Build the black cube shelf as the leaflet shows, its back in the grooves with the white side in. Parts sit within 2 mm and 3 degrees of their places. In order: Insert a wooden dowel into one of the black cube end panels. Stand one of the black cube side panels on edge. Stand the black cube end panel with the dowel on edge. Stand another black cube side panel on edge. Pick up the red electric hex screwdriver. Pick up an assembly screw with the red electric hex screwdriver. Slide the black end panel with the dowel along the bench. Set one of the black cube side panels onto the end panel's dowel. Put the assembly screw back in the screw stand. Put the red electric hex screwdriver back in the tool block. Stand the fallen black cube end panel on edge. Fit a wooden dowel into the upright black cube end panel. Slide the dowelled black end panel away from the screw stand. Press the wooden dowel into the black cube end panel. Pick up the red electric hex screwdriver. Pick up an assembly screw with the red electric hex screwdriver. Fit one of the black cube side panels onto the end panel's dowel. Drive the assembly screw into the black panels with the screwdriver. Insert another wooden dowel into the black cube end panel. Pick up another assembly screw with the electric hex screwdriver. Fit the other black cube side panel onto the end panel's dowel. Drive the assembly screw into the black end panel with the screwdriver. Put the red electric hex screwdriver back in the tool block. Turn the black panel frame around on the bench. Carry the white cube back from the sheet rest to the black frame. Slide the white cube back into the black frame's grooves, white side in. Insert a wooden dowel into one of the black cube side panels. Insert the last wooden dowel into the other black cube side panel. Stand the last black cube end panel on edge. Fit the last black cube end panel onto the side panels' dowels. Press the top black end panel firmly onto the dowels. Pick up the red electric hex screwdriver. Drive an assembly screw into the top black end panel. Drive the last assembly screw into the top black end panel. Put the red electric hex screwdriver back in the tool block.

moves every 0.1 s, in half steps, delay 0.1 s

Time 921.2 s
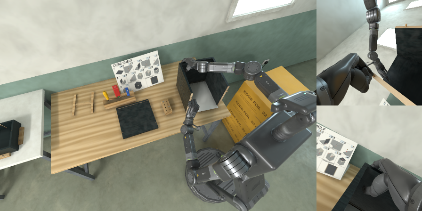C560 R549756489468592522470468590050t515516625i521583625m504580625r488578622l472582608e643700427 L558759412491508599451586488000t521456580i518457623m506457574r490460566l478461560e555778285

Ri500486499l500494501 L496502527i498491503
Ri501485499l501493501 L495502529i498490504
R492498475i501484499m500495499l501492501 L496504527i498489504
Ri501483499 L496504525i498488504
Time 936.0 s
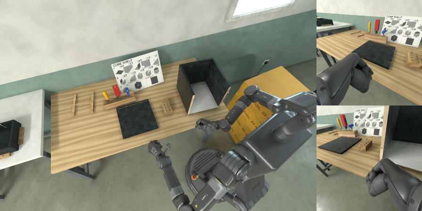C560 R571808378441577475457496590000t524547581i517549624m506544578r490539570l477539563e665748418 L493796347519575563591512459000t521456580i518452625m506457574r490460566l478461560e537744237

Ri500498500m500500496 B503511495
Ri500499500m500500497 B505521490
B507530486
L494502498 B509538482
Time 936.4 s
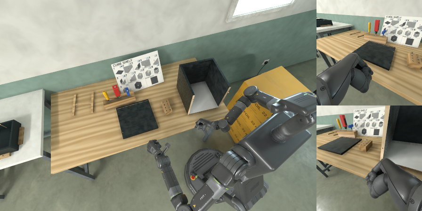C560 R570808378441577475457496590000t521544580i517547624m506543575r490540566l478539560e662748416 L491796348519576563590512458000t521456580i518452625m506457574r490460566l478461560e532744237

B512545478
B513551475
B515556473
B515560471
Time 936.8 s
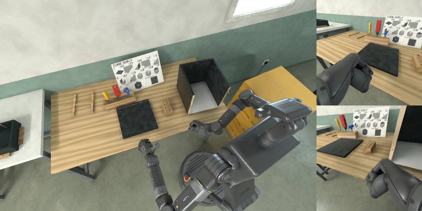C560 R555808375439577479463496593000t521544580i517547624m506543574r490540566l478539560e651748407 L475796349523575561587512453000t521456580i518452625m506457574r490460566l478461560e510744237

B516562470
B516563469
B517561470
B516559471
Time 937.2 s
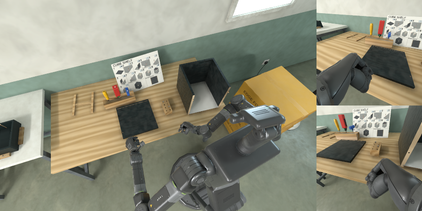C560 R535808372438577484471496596000t521544580i517547624m506543574r490540566l478539560e634748397 L453796354528575559583512445000t521456580i518452625m506457574r490460566l478461560e479744239

B515555473
B513552475
B511546478
B510539481
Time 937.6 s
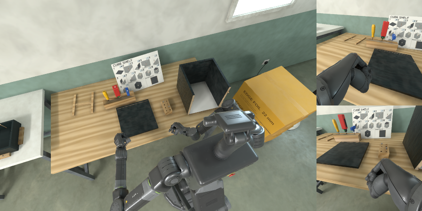C560 R517808372437577489479497598000t521544580i517547624m506543574r490540566l478539560e618748389 L434796360533575557578511439000t521456580i518452625m506457574r490460566l478461560e451745243

B508531485
B505521490
B503512494
hold
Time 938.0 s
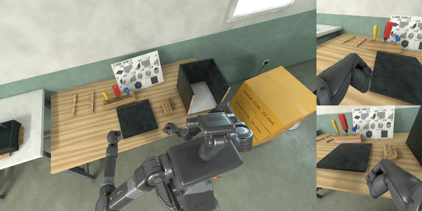C560 R506809372437577492483497599000t521544580i517547624m506543574r490540566l478539560e608748384 L422797364536575555576511435000t521456580i518452625m506457574r490460566l478461560e435745246

hold
hold
hold
hold
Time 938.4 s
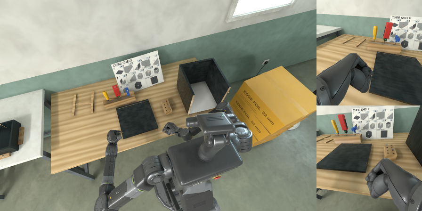C560 R506808373436577492484497599000t521544580i517547624m506543574r490540566l478539560e607748384 L423796365536575555575512435000t521456580i518452625m506457574r490460566l478461560e433745247

hold
hold
hold
R495498519 L500510500
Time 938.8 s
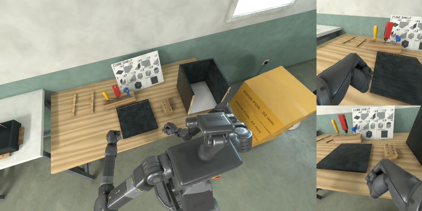C560 R506808372436577492484496599000t521544580i517547624m506543574r490540566l478539560e607748384 L422796365536575555575512435000t521456580i518452625m506457574r490460566l478461560e433744247

R486498540 L498524499
R473498565e483478517 L495544496
R468500577e478474518 L495552496
R469498573e479476516 L497548495
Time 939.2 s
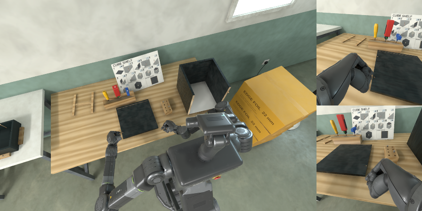C560 R504808377436577492484496599000t521544580i517547624m506543574r490540566l478539560e606746385 L422799364536575555575512435000t521456580i518452625m506457574r490460566l478461560e434746248

R479498558e484484510 L498534496
R491498531 L500518497
hold
hold
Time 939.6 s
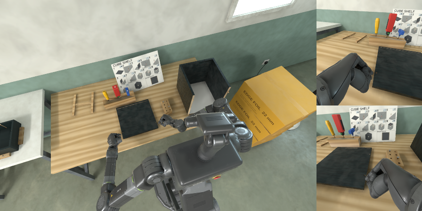C560 R498808390436577492484497599000t521544580i517547624m506543574r490540566l478539560e603743388 L421808364536575555575512435000t521456580i518452625m506457574r490460566l478461560e435748249

L502498501
hold
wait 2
R501500498
hold
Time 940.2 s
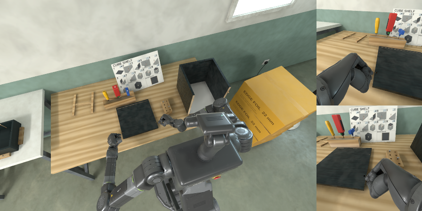C560 R498808390436577492484496599000t521544580i517547624m506543574r490540566l478539560e603743388 L421809364536575555575512435000t521456580i518452625m506457574r490460566l478461560e435748249

hold
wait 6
R502510501 L502508501499500502500
R503520503 L502520501
R502534501 L501534498
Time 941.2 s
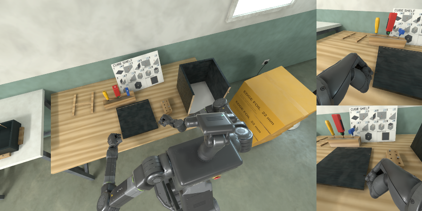C560 R498810390436577492484497599000t521544580i517547624m506543574r490540566l478539560e602743388 L421810364535576555575512435000t521456580i518452625m506457574r490460566l478461560e435748249

R502540501e492520488 L500538500
R498540499 L504538501
R496530499 L509528505
R491516495 L515516504
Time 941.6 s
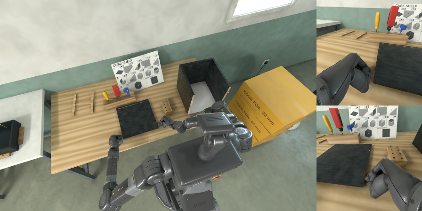C560 R498816390436577492484496599000t521544580i517547624m506543574r490540566l478539560e601747385 L421816364535576555575512435000t521456580i518452625m506457574r490460566l478461560e436751252

R488504496 L515504504
hold
Li500501500
Ri500502501 Li500502499
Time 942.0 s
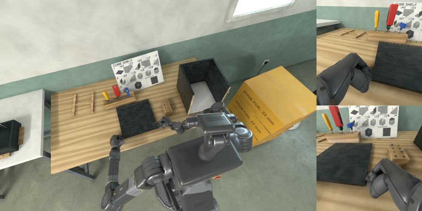C560 R497818390437577493484496599000t521544580i517547624m506543574r490540566l478539560e600749384 L422818364535576555575512435000t521456580i517450625m506457574r490460566l478461560e438754252

Li500503499
Li500503499
Li501506498
R493500497 L507500503i500504499
R491500495 L512500504
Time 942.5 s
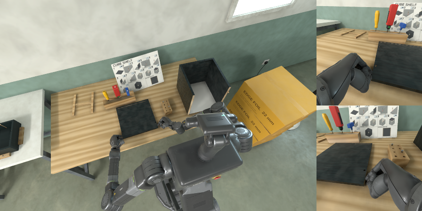C560 R497818390437577493484496599000t521544580i517548625m506543574r490540566l478539560e600749384 L422818364535576555575512435000t521456580i517450625m506457574r490460566l478461560e438754252

R489500494 L515500504i501505498
R488500493 L516500505i501506498
hold
R486500492i500501500 L516500505
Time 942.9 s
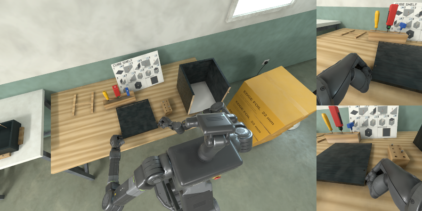C560 R496818390437577493485496599000t521544580i517548625m506543574r490540566l478539560e599749384 L422818364535576555576512436000t521456580i517449625m506457574r490460566l478461560e439754252

hold
Ri500499500 Li501507498
Ri499503501 Li501508497
Ri499502501 Li501509497
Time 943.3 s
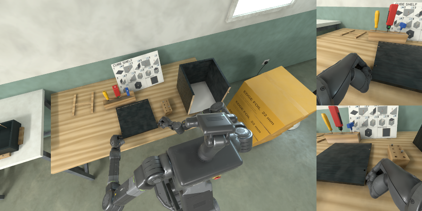C560 R496818390437577494485496599000t521544580i517549625m506543574r490540566l478539560e599749384 L423818364534576555576512436000t521456580i517448626m506457574r490460566l478461560e439754252

Ri500499500
Li502510497
R488498493i500497499 L515498507i502512496
R488484490 L516484505i502513496
R488466490i500497499 L517466504i502514495
